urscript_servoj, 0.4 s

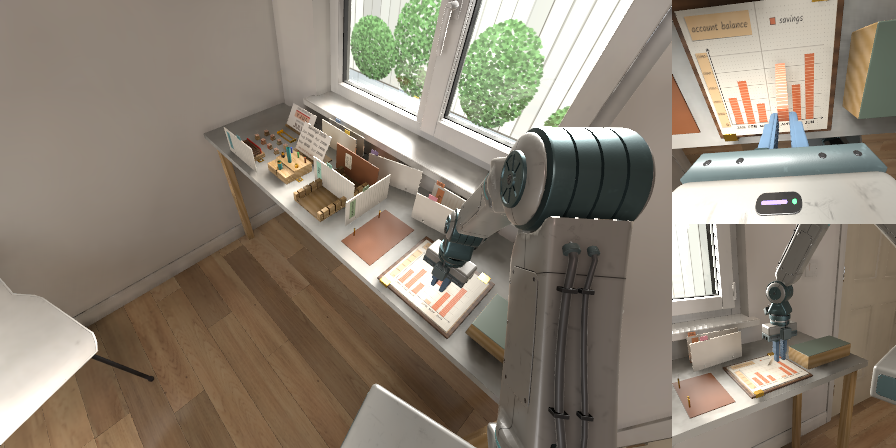R joints -29 40 -6 112 9 29 32, 492 188 837, 0 0 -100, -28 -96 0, 15. Torso joints 531. Base. Camera -9 192 1540, 57 36 -74, 53 -85 0
servoj([-0.4989, 0.6917, -0.1120, 1.9565, 0.1513, 0.5009, 0.5614])
rq_move(221)
set_torso([0.531])
set_base([0.000, 0.000, 0.0000])

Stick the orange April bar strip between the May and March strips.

servoj([-0.5247, 0.7559, -0.0894, 2.0207, 0.1737, 0.3710, 0.5795])
rq_move(228)
set_base([0.000, 0.000, 0.0001])
